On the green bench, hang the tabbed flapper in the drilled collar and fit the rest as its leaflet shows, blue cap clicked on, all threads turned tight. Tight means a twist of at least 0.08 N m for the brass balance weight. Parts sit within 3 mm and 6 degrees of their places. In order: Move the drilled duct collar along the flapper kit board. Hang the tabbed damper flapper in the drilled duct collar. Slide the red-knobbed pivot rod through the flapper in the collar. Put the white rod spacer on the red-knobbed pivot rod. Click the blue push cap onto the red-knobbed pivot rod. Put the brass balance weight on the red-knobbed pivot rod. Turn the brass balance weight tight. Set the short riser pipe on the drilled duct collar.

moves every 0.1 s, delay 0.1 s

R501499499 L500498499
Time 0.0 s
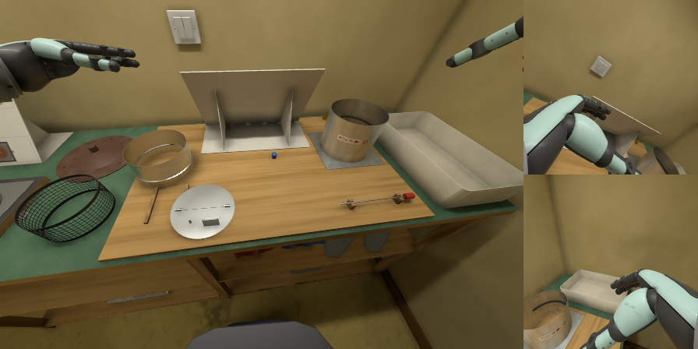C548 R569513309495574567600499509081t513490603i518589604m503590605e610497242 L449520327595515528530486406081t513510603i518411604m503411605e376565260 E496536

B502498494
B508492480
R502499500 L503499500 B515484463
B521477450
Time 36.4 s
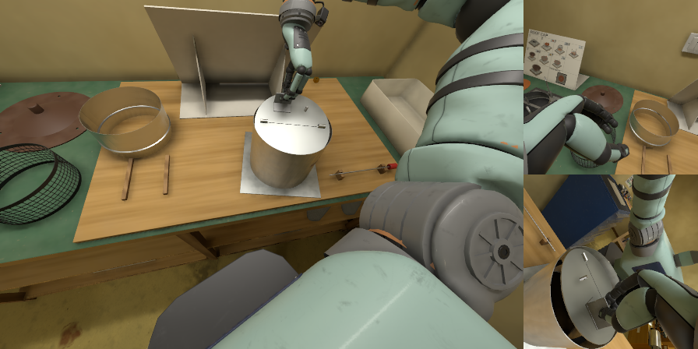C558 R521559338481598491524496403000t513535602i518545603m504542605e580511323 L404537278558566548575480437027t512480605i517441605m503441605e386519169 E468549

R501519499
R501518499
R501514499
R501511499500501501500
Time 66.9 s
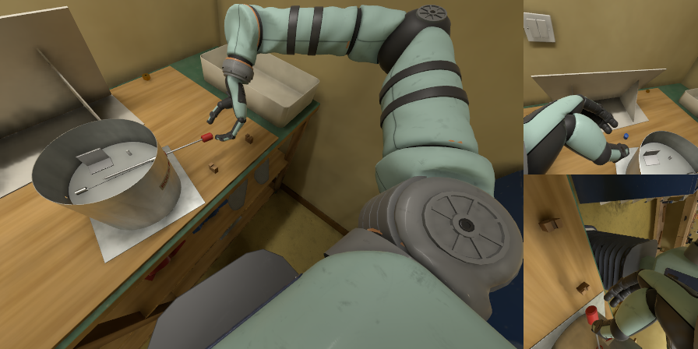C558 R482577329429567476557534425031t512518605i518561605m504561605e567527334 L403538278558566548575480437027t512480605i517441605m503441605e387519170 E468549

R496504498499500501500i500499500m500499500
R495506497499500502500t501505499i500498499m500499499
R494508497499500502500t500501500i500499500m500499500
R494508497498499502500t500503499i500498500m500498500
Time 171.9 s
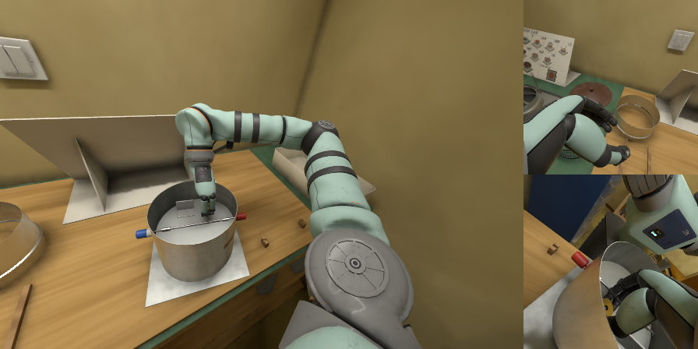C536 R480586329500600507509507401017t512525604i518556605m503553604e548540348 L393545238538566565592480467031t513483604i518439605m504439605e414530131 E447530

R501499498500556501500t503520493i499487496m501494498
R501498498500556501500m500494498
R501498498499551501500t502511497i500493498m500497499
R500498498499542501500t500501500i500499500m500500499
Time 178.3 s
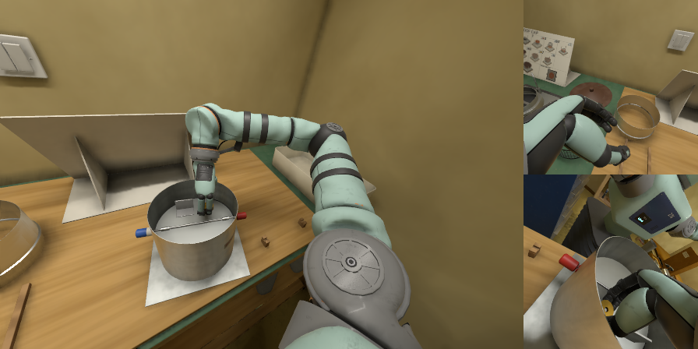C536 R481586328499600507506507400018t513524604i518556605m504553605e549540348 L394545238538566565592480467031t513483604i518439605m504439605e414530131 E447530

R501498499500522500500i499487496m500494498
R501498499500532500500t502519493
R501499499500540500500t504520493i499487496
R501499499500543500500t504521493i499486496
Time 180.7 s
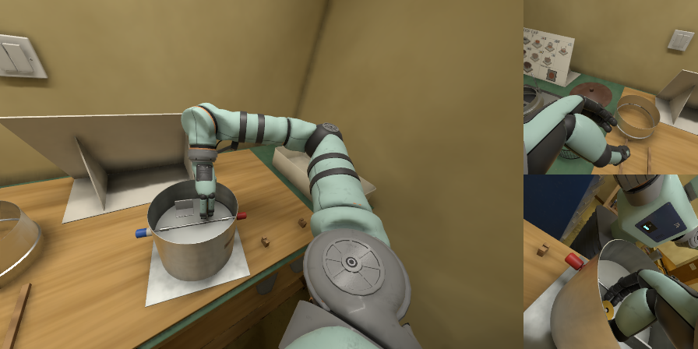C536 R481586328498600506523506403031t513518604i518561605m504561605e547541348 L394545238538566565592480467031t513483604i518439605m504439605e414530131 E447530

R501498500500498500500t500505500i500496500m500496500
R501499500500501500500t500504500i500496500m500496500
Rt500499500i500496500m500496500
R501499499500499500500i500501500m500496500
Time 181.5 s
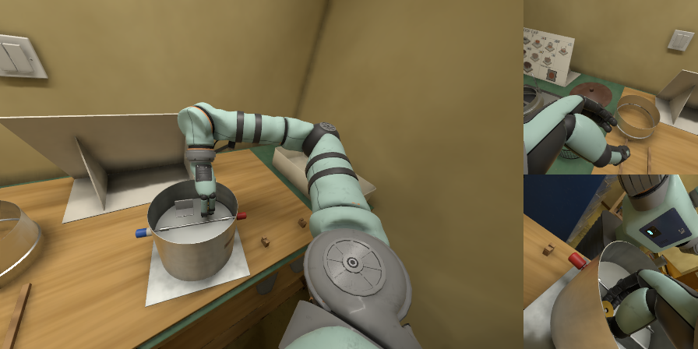C536 R481586328498600506526506404021t513523604i518556605m503555605e545541348 L394545238538566565592480467031t513483604i518439605m504439605e414530131 E447530

R501501499500507500500t501508498
R501500499500514500500t501509498i499494499
R501500499500517500500t501511497i499493498m500497499
R501500499500518500500t502513497i499492498
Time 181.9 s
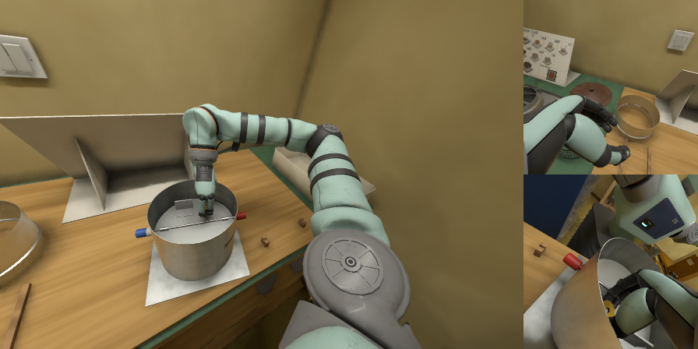C536 R481586328499600506512506401019t512523604i518555605m503555605e547541348 L394545238538566565592480467031t513483604i518439605m504439605e414530131 E447530

R501500499500522500500t503514496i499491497m500497499
R500499499500526500500t504516495i499490497m500497499
R501499499500527500500t505515495
R501499499500527500500
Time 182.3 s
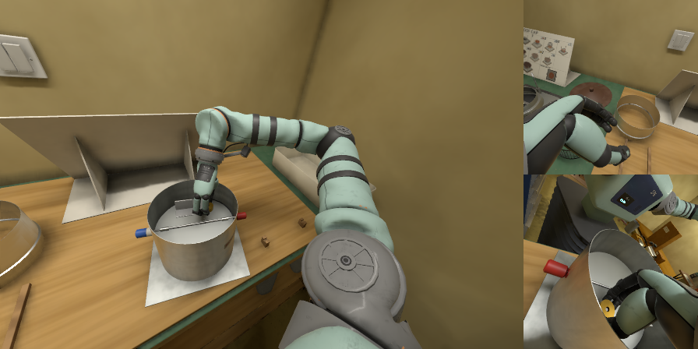C536 R481586328502600506477507403017t510524604i518555605m503554604e554541347 L394545238538566565592480467031t513483604i518439605m504439605e414530131 E447530

R501499499500528500500t507515496
R501499499500527500500
R501499499500517501500
Rt510515496
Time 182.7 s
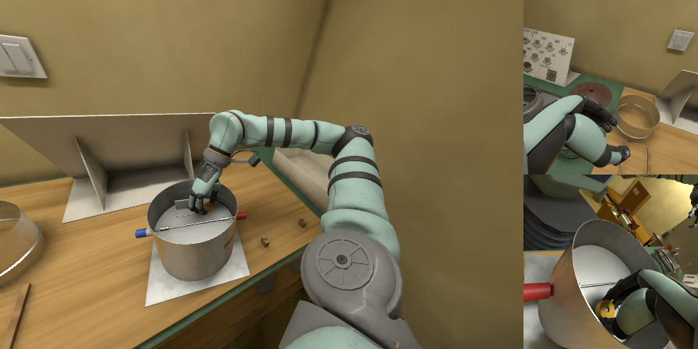C536 R481587328504600505441507419017t508524604i518554605m503554604e563538344 L394545238538566565592480467031t513483604i518439605m504439605e414530131 E447530

hold
hold
R501499499500504500500
R501499499500507500500t511516495
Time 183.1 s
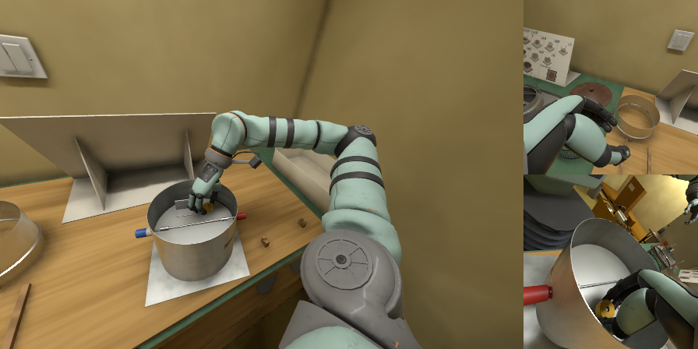C536 R481587328504600505440507420017t508524604i518554605m503554604e563538344 L394545238538566565592480467031t513483604i518439605m504439605e414530131 E447530

R501499499500507500500
R501499499500506500500
R501499498500504500500
R501499498500502500500t512516495
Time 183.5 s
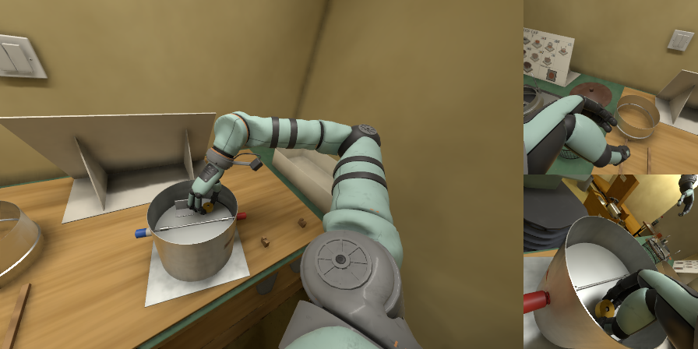C536 R481587328505600505433507426017t509524604i518555605m503554604e565537343 L394545238538566565592480467031t513483604i518439605m504439605e414530131 E447530

hold
hold
R501499499500504500500
R501499499500506500500
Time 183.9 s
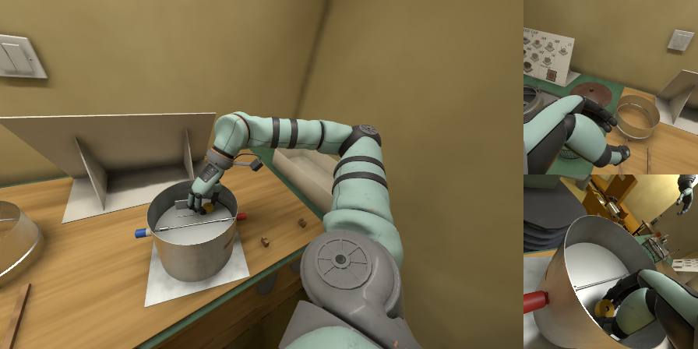C536 R481587328505600504431506428018t510524604i518555605m503554604e565536342 L394545238538566565592480467031t513483604i518439605m504439605e414530131 E447530

R501499499500507500500
R501499499500507500500
R501499499500505500500
hold
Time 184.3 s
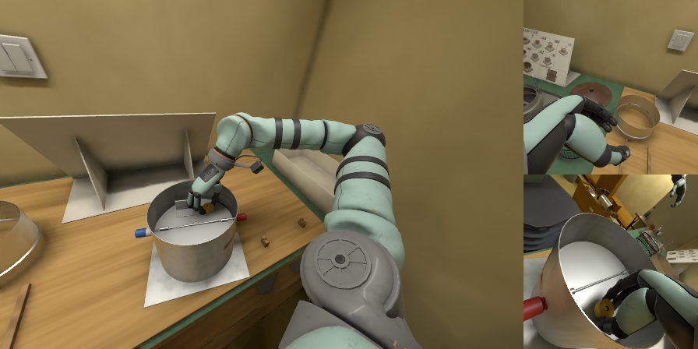C536 R481587328505600504425506434018t510524604i518555605m503553604e566536342 L394545238538566565592480467031t513483604i518439605m504439605e414530131 E447530

hold
R501499499501500500500
R501499499501499500500
R501498499500498500500
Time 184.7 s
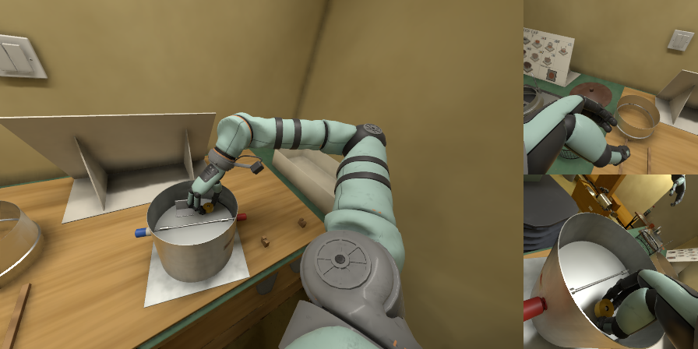C536 R481587328505600504426507433018t510524604i518555605m503553604e567536342 L394545238538566565592480467031t513483604i518439605m504439605e414530131 E447530

R501497499500497500500
R502497499500497500500i498488496m500499500
R502498499500498500500
R502498499
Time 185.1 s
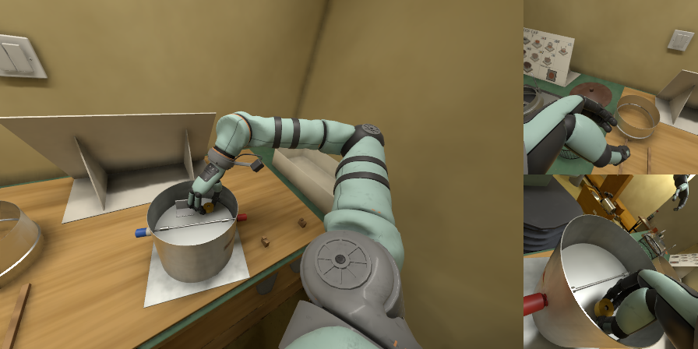C536 R481586328505600504429506430018t511524604i518556605m503553604e566536342 L394545238538566565592480467031t513483604i518439605m504439605e414530131 E447530

R502498500501500500500
R502498500
hold
hold
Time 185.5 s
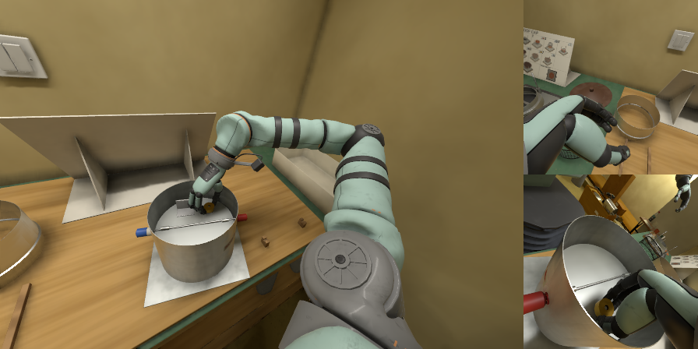C536 R481586328505600505430507429018t511525604i518556605m503554604e566536342 L394545238538566565592480467031t513483604i518439605m504439605e414530131 E447530

R502499500500500500500
R502499500500499500500
R502499500500498500500
R502499500500497500500t507511497i499491497
R502499500500497500500t502504499i500497499m500499500
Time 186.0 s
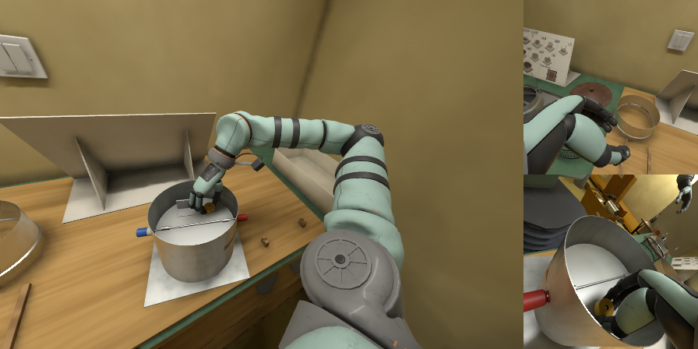C536 R482586328505600505432507427018t512525604i517557605m503554604e566536342 L394545238538566565592480467031t513483604i518439605m504439605e414530131 E447530

R502499499500497500500t500499500i500501500m500501500
Rt500498500i500501500m500502500
R501499499500498500500t500498500i500502500m500502500
Rt500498500i500502500m500503500
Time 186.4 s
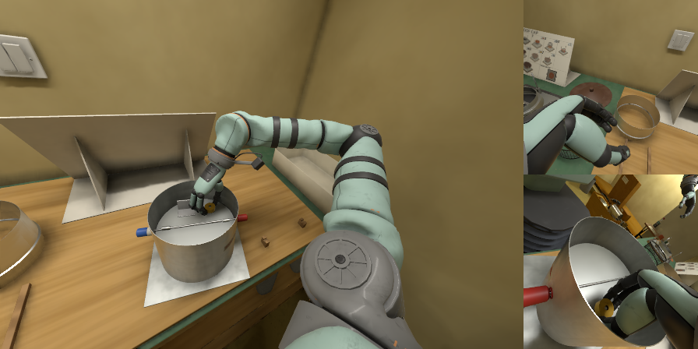C536 R482586328505600505435507424021t511523604i518558605m503555605e565536343 L394545238538566565592480467031t513483604i518439605m504439605e414530131 E447530

Rt500495500i500504500m500505500
Rt501495500i500502500
R501498500m501504500
R501495500t501497501i500501500
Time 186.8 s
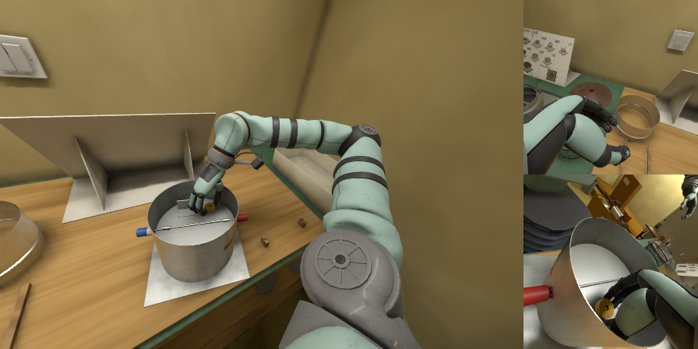C536 R482586328505600505436507423028t512520604i518561605m503559605e565537343 L394545238538566565592480467031t513483604i518439605m504439605e414530131 E447530

R501492500t501497501
R501485500500498501500
R501478499500494501500t501498500m500500501e496494500
R501471499500489500500t500500499
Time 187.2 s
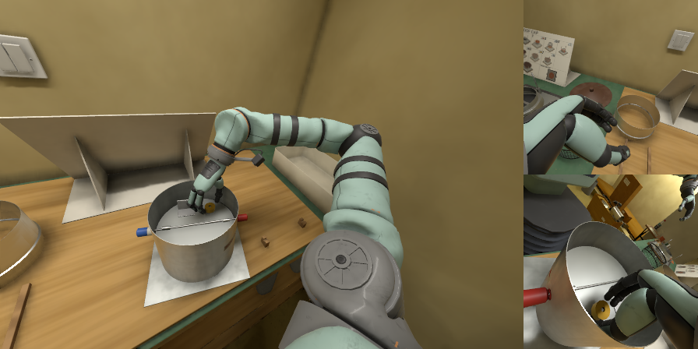C536 R482582328504600505438507422033t513516605i518562605m504562605e564535342 L394545238538566565592480467031t513483604i518439605m504439605e414530131 E447530

R501466499500485499500
R501465499500484500500t500501500
R501468499500484500500
R501476499500487500500
